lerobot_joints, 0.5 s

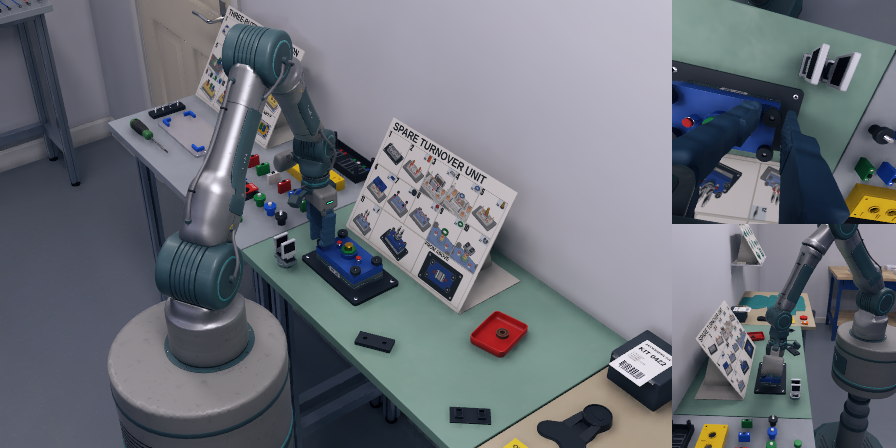R joints -19 36 115 -1 30 35, 496 155 936, 0 -1 -100, 28 96 -1, 29. Torso joints 260. Base. Camera -745 -1081 2218, 59 56 -58, 68 -74 -2
{"j1.pos": -18.6, "j2.pos": 35.8, "j3.pos": 114.6, "j4.pos": -0.5, "j5.pos": 29.8, "j6.pos": 35.2, "grip.pos": 33, "t1.pos": 259.9, "forward.pos": 0.0, "left.pos": 0.0, "turn_left.pos": 0.0}

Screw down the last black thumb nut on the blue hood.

{"j1.pos": -18.6, "j2.pos": 34.4, "j3.pos": 117.9, "j4.pos": -0.7, "j5.pos": 27.8, "j6.pos": -32.7, "grip.pos": 33, "t1.pos": 259.9, "forward.pos": 0.0, "left.pos": -0.1, "turn_left.pos": 0.0}
